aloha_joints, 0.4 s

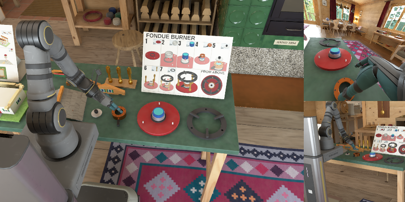R joints -7 24 -4 138 121 -53 24, 318 -130 82, 35 -41 -84, -75 -66 0, 56, tips 13 -8 104, 13 85 105, 5 36 62. Torso joints 570. Base. Camera -402 -422 936, 66 12 -74, 14 -99 -3
[-0.122, 0.422, -0.077, 2.411, 2.109, -0.922, 0.421, 0.70, 0.013, -0.008, 0.104, 0.013, 0.085, 0.105, 0.005, 0.036, 0.062, 0.570, 0.000, 0.000, 0.000]

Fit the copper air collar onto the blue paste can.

[-0.185, 0.517, -0.059, 2.405, 2.086, -0.920, 0.588, 0.70, 0.013, -0.009, 0.104, 0.013, 0.087, 0.105, 0.005, 0.036, 0.062, 0.570, 0.000, 0.000, 0.000]
